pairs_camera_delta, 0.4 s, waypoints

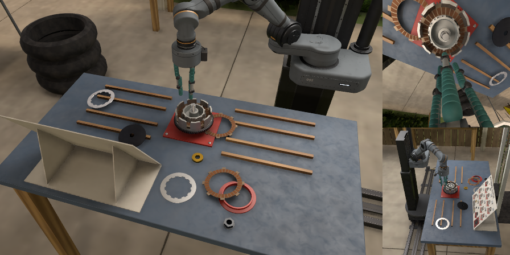R -14 -134 1240, 1 72 70, -53 60 -60, 36. Base. Camera 893, -2 -71 -70

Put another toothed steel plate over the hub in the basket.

position x=+0 y=-1 z=+0 rotation rx=+0.0 ry=+0.4 rz=+0.3 | base forward=+0 left=-3 turn_left=+0.0
